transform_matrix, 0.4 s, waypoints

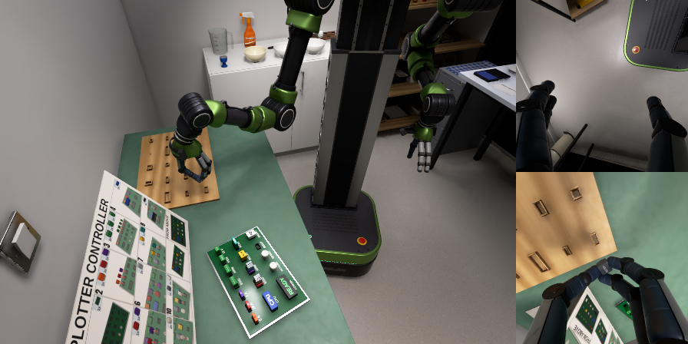R 440 -533 952, 3 17 -98, -9 98 17, 0, tips 0 -9 144, 12 15 146, -12 1 144. L 164 221 832, 37 0 -93, -93 0 -37, 126, tips 0 75 145, 12 -74 147, -12 -74 147. Base. Camera 1067 -228 1594, -71 -13 -69, -14 99 -4
right matrix: -0.995 -0.094 0.031 0.440 -0.087 0.981 0.173 -0.533 -0.046 0.170 -0.984 0.952; gripper: 0.000; thumb: 0.000 -0.009 0.144; index: 0.012 0.015 0.146; middle: -0.012 0.001 0.144
left matrix: -0.001 -0.931 0.366 0.164 -1.000 0.002 0.000 0.221 -0.001 -0.366 -0.931 0.832; gripper: 0.126; thumb: 0.000 0.075 0.145; index: 0.012 -0.074 0.147; middle: -0.012 -0.074 0.147
base: 0.000 0.000 0.000

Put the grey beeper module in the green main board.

right matrix: -0.989 -0.148 0.017 0.557 -0.142 0.972 0.188 -0.400 -0.044 0.183 -0.982 0.947; thumb: 0.000 0.011 0.133; index: 0.012 -0.010 0.134; middle: -0.012 -0.007 0.141
